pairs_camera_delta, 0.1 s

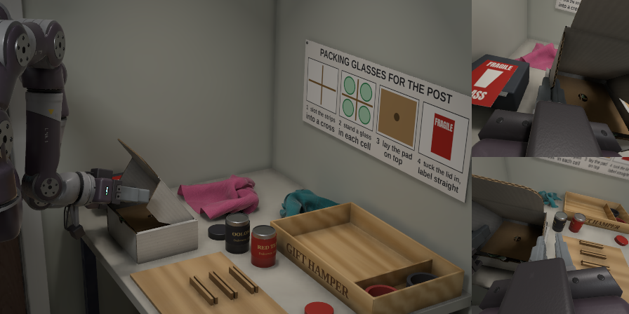R -205 84 1635, 77 14 63, 63 -4 -77, 20. L -253 83 1827, 84 1 55, 52 31 -80, 6. Base. Camera 838, 1 -93 -36

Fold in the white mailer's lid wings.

R: position x=+5 y=-44 z=-18 rotation rx=-19.2 ry=-8.5 rz=-7.1 grip=+38 | L: position x=+0 y=+1 z=+0 rotation rx=+0.0 ry=-0.1 rz=+0.2 grip=-5 | base forward=+0 left=+0 turn_left=+0.0
